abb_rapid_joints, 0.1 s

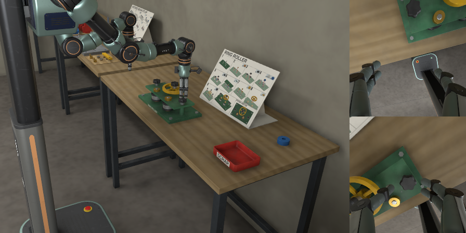R joints 37 -10 53 -8 -90 126, 599 -142 993, 0 0 -100, -50 -87 0, 55, tips 0 -37 145, 12 35 146, -12 35 146. L joints 10 -9 104 -10 -115 69, 458 196 1058, 0 0 -100, -32 -95 0, 114, tips 0 66 146, 12 -65 147, -12 -65 147. Torso joints 945. Base. Camera -267 -1544 1687, 45 77 -45, 87 -49 3
T_ROB_R: MoveAbsJ [36.6,-10.4,52.8,-8.4,-89.7,126.3], vmax, fine, tool0;
T_ROB_R: g_MoveTo 55.2;
T_ROB_R: Set_thumb [0.0,-37.0,145.4];
T_ROB_R: Set_index [11.5,35.3,146.3];
T_ROB_R: Set_middle [-11.5,35.3,146.3];
T_ROB_L: MoveAbsJ [10.5,-8.9,104.4,-9.8,-114.8,68.8], vmax, fine, tool0;
T_ROB_L: g_MoveTo 113.8;
T_ROB_L: Set_thumb [0.0,66.2,145.9];
T_ROB_L: Set_index [11.5,-64.7,147.0];
T_ROB_L: Set_middle [-11.5,-64.7,147.0];
Set_torso [945.0];
Set_base [0.0,0.0,0.0];

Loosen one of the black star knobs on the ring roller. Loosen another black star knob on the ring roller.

T_ROB_R: MoveAbsJ [36.7,-10.4,52.6,-8.4,-89.6,126.3], vmax, fine, tool0;
T_ROB_R: g_MoveTo 55.8;
T_ROB_R: Set_thumb [0.0,-37.6,145.2];
T_ROB_R: Set_index [11.5,36.5,146.1];
T_ROB_R: Set_middle [-11.5,36.5,146.1];
T_ROB_L: MoveAbsJ [14.0,-8.1,99.7,-8.7,-113.8,47.4], vmax, fine, tool0;
T_ROB_L: g_MoveTo 97.5;
T_ROB_L: Set_thumb [0.0,58.6,145.9];
T_ROB_L: Set_index [11.5,-54.0,147.0];
T_ROB_L: Set_middle [-11.5,-54.0,147.0];
